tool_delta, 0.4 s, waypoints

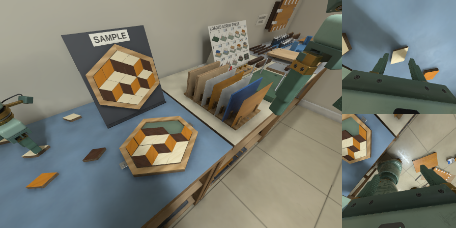R 239 140 173, 0 100 0, 100 0 7, 110. L -473 379 250, -1 100 -1, 92 0 -40, 55. Base. Camera 420, 0 68 73, 100 0 0

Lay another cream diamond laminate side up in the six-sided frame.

R500500500 L499501518 B500500500
